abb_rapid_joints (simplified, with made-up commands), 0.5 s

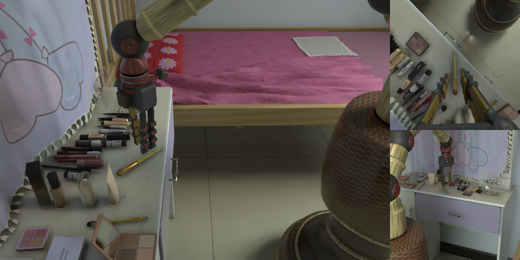R joints -50 45 7 72 0 56 -42, 501 563 68, 0 0 -100, -100 -4 0, 30. Torso joints 102. Camera -75 952 607, 56 -57 -59, -72 -70 0
MoveAbsJ [-50.2,45.1,6.9,71.8,-0.3,55.8,-41.9], v10, fine, tool0;
g_MoveTo 29.7;
Set_torso [102.3];

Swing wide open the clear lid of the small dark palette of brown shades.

MoveAbsJ [-48.0,45.2,6.8,71.2,-0.3,56.2,-36.0], v60, fine, tool0;
g_MoveTo 69.7;
